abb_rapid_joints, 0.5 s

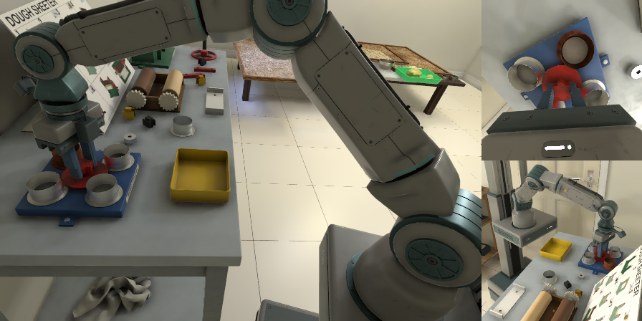R joints 27 50 43 72 -33 71 -160, 680 -43 47, 0 0 -100, -7 -100 0, 30. Torso joints 402. Base. Camera 323 329 438, 10 -79 -61, -97 -21 11
MoveAbsJ [27.1,49.7,42.7,71.7,-33.3,70.8,-159.8], vmax, fine, tool0;
g_MoveTo 30.1;
Set_torso [401.7];
Set_base [0.0,0.0,0.0];

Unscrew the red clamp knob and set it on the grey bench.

MoveAbsJ [27.2,49.6,43.0,71.3,-32.9,71.1,-160.0], vmax, fine, tool0;
g_MoveTo 45.7;
Set_base [0.1,0.0,0.0];
